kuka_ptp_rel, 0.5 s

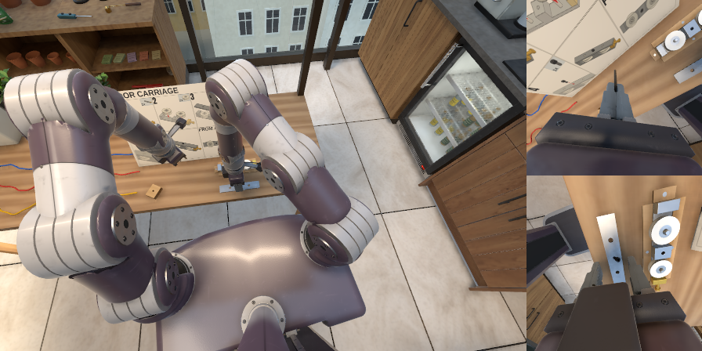R joints -29 64 -12 121 2 7 -56, 373 -15 46, 0 0 -100, 99 -12 0, 48. L joints -2 21 34 103 -4 2 129, 478 172 152, 34 -1 -94, -79 -55 -28, 4. Torso joints 850. Camera 4 -15 825, 43 -11 -90, -26 -97 0

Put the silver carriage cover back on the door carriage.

R: PTP_REL {A1 0.11, A2 3.59, A3 1.14, A4 -2.59, A5 0.69, A6 -2.08, A7 -0.83}
R: GRIP(42.2)
L: GRIP(0.0)
